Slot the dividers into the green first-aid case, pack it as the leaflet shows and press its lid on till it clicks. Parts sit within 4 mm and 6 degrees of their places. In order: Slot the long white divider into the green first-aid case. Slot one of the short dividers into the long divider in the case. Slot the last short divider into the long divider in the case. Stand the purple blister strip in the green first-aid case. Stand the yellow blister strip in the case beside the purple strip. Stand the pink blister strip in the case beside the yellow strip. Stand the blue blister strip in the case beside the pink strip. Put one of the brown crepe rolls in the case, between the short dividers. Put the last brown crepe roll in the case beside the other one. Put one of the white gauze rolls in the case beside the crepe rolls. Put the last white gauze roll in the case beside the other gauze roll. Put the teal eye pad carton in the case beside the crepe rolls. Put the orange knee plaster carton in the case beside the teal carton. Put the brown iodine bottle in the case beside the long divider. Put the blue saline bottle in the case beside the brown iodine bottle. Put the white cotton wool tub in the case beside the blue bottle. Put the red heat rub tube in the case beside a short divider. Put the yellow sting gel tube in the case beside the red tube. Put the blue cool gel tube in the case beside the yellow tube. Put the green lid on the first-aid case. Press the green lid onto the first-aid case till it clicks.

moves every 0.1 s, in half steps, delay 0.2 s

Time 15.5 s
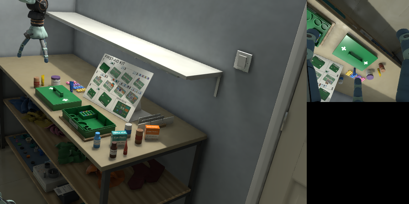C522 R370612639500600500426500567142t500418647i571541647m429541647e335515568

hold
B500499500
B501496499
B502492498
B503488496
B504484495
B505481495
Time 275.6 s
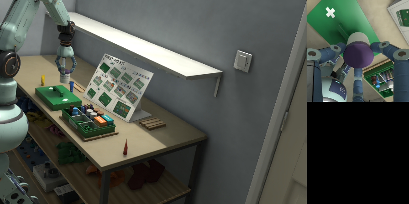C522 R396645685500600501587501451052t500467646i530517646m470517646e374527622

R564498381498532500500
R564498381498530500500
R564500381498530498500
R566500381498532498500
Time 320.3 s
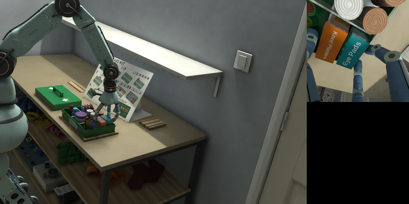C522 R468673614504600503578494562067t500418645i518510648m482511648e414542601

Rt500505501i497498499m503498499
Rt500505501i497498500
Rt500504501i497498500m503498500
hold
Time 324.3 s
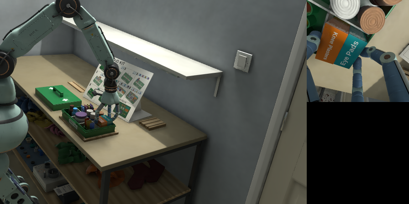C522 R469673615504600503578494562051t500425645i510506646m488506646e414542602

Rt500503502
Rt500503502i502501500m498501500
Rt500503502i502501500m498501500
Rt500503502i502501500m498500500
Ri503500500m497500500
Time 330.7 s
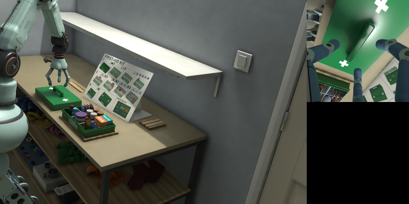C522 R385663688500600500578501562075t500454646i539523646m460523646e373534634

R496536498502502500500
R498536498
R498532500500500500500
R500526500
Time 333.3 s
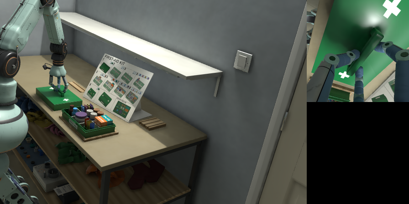C522 R384673688500600500579500562040t500495646i533522647m467522647e374539640

R500476500
R502446500
R506418495
R513404485
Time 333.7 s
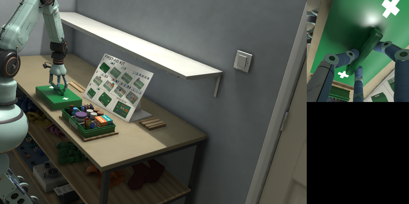C522 R384667688500600500579500562039t500494646i533521647m467521647e374536636

R529408462
R549424440
R567448417
R578472402
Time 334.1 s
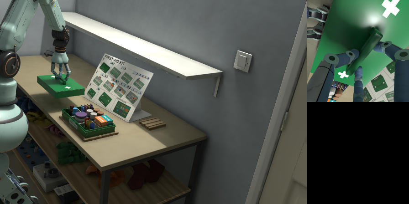C522 R390648680499600501578500562039t500494646i533521647m467521647e372526620

R585488396
R587496393
R585498394
R585498394
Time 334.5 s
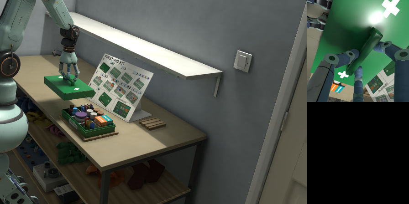C522 R408645658499600501578500562039t500494646i533521647m467521647e374521607

R585498393
R585498394
R580500400
R574502410
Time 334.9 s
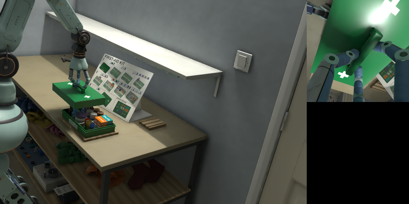C522 R424644638499600501578500562039t500494646i533521647m467521647e376520601

R558508428
R540514449
R520512474
hold
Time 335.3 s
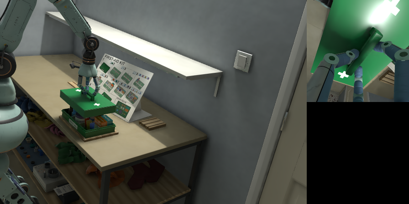C522 R438645620499600501578500562039t500494646i533521647m467521647e381521597

hold
hold
R506506498500500504500
R512514499502500506500
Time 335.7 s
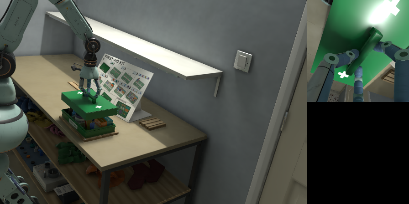C522 R440646618499600500578500562039t500494646i533521647m467521647e383522597

R510510499502500504500
R504506500
R500520500500500502500
R502538500
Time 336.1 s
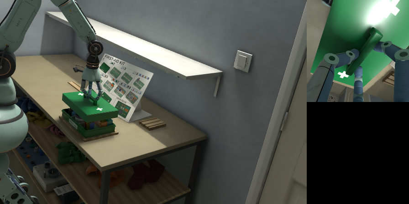C522 R441649618496600501578502562039t500494646i533521647m467521647e387523598

R504544500500500502500
R504540500
R502526500
R502514498
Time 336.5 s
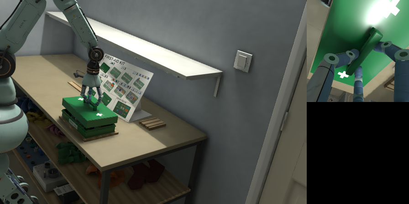C522 R442657618494600501578504562039t500494646i533521647m467521647e394527601

hold
R500500500
R496498502
R492498501
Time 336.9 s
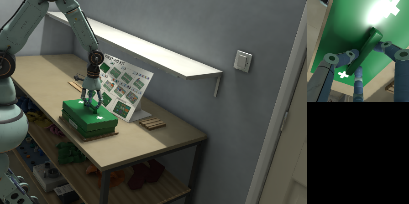C522 R442659618495600501578504562039t500494646i533521647m467521647e396528601

R490500501
R490502501500500498500
R492504499500500496500
R494506500500500494500
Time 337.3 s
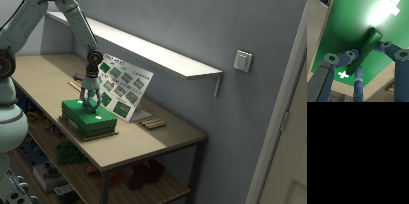C522 R440660618495600501578503562039t500494646i533521647m467521647e395528601

R498506498500500494500
R502506498500500496500
hold
hold
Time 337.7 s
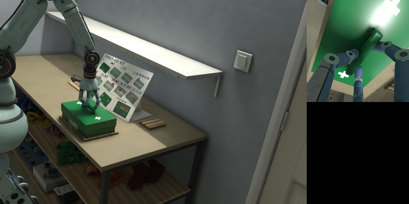C522 R440661618499600501578500562039t500494646i533521647m468521647e394527601

hold
Rt500507496i500499500m500499500
R500498498t500499500i499500500m500499500
Rt500498500i502501500m498501500
R502496498t500496500i504501500m496501500
R502500500t500484500i509503500m490503500
R502504502t500466500i521509499m478509499
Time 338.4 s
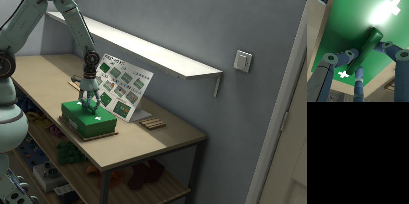C522 R440661618499600501578500562043t500492646i534523648m467522647e394527601

R504508504t500465500i518508499m481509499
R504508504498500498500t500476500i508503499m491505499
R504508502i498498499m501499500
R502508502i493496500m507496500
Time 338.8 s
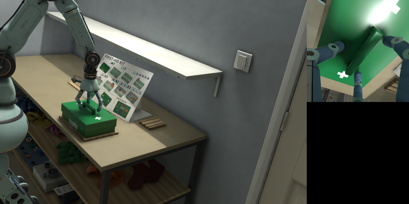C522 R441662618499600501578500562092t500458647i552530647m448530647e395528602

R504508504i492495500m508495500
R504508504i493496500m508495500
R502512502
R500516500
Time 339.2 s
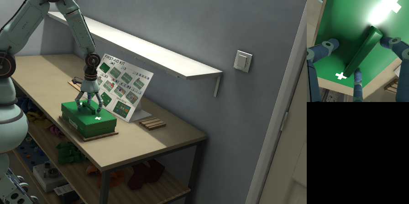C522 R442664619500600500578500562086t500452647i545526647m454527647e396529603

R500518500
R498522500
R498530500m502500500
R498534500
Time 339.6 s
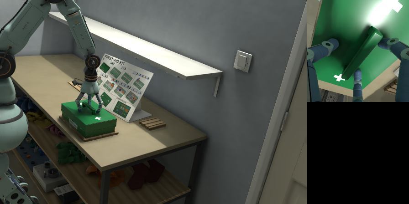C522 R442666619501600501578499562082t500452646i543524646m457524646e398530603

R498534498i498500501
Rt500499501
Rt500499501i497499502m503499502
R498534500
hold
Rm504499502
R498530498t500492502i502503503m498502503
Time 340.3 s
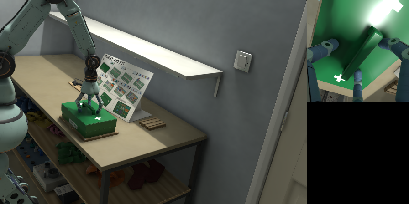C522 R442666619501600501578499562082t500452646i543524645m457524646e398530604

R498512500498500502500t500484501i509507503m491506503
R496490500t500482500i511508502m489507502
R494460498t500491499i513508501m488508501
R489432493t500500499i506503499m495503499
R481416484t500504500i500500499m500500499
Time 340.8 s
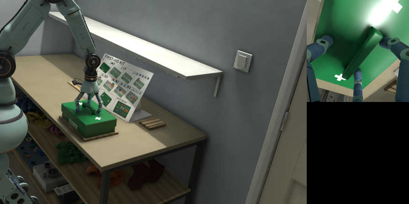C522 R441664619500600500578500562105t500437647i551530648m449530648e395528602

R476416480i498498498
R479432482i498498499m501499499
R485456489
R494480496
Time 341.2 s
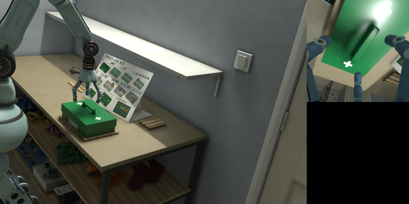C522 R438648616500600500578500562106t500439646i552531647m448531647e383521597

hold
R500500500
hold
hold
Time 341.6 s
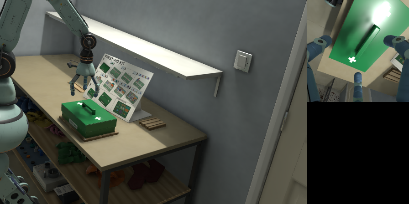C522 R436642615500600500578500562104t500440647i552530647m448530647e377519595

hold
hold
hold
hold
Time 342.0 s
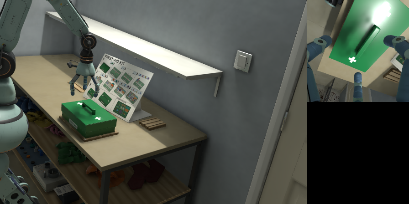C522 R436642615500600500578500562104t500440647i552530647m448530647e377519594

hold
hold
hold
hold
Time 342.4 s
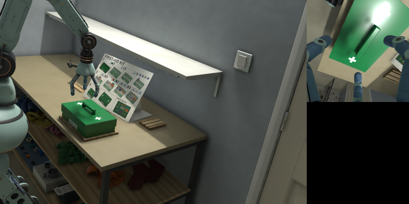C522 R436642615500600500578500562104t500440647i552530647m448530647e377519594

hold
hold
hold
hold
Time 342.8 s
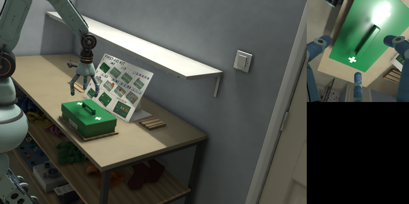C522 R436642615500600500578500562104t500440647i552530647m448530647e377519594

done
